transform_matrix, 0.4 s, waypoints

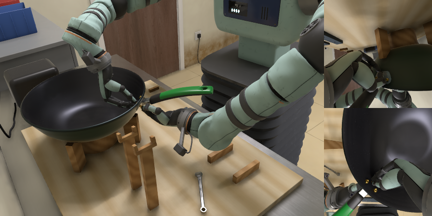R 497 -48 1006, -51 72 -46, 30 -36 -88, 0, tips 12 37 103, 18 44 105, 4 43 105. L 483 -34 993, 49 -73 48, 34 67 66, 0, tips 15 -29 90, 16 -46 91, 6 -37 55. Base. Camera 831 484 1397, -52 -65 -56, -75 66 -7
right matrix: 0.805 0.298 -0.513 0.497 0.592 -0.358 0.722 -0.048 0.032 -0.885 -0.465 1.006; gripper: 0.000; thumb: 0.012 0.037 0.103; index: 0.018 0.044 0.105; middle: 0.004 0.043 0.105
left matrix: 0.803 0.343 0.488 0.483 0.156 0.670 -0.726 -0.034 -0.576 0.659 0.484 0.993; gripper: 0.000; thumb: 0.015 -0.029 0.090; index: 0.016 -0.046 0.091; middle: 0.006 -0.037 0.055
base: 0.000 0.000 0.000

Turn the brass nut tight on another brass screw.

right matrix: 0.805 0.298 -0.513 0.496 0.593 -0.359 0.721 -0.046 0.031 -0.885 -0.465 1.004; thumb: 0.013 0.041 0.102; index: 0.017 0.041 0.104
left matrix: 0.803 0.343 0.487 0.483 0.153 0.671 -0.725 -0.034 -0.576 0.657 0.486 0.994; thumb: 0.016 -0.039 0.085; index: 0.018 -0.036 0.087; middle: 0.006 -0.038 0.053
